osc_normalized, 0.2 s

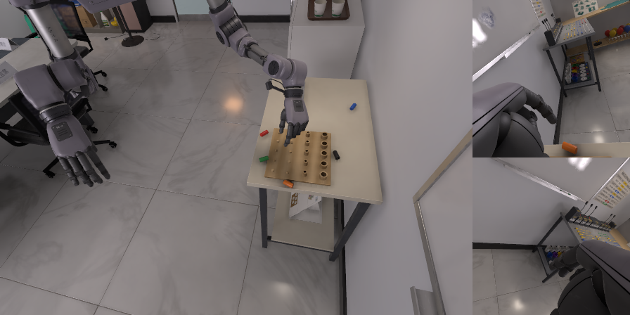R 380 -280 357, 0 0 -100, 100 0 0, 96, tips 15 -12 123, 26 105 124, 5 106 125, -16 106 122, -40 102 103. L 473 283 185, 0 -26 -97, -94 32 -9, 37, tips 15 -12 124, 24 -84 126, 5 -44 74, -11 -40 66, -27 -38 59. Base. Camera 956 -136 849, -58 26 -77, 52 85 -10

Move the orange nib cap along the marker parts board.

[0.000, 0.000, 0.000, 0.000, 0.000, 0.000, -1.00, 0.000, 0.000, 0.000, 0.000, 0.000, 0.000, 0.000, 0.000, 0.000, 0.000, 0.000, 0.000, 0.000, 0.000, 0.000, 0.149, -0.050, -0.032, -0.118, 0.053, 0.472, 0.33, 0.000, 0.000, 0.000, 0.000, 0.000, 0.000, 0.000, 0.000, 0.000, 0.000, 0.000, 0.000, 0.000, 0.000, 0.000, 0.000, 0.000, 0.000]
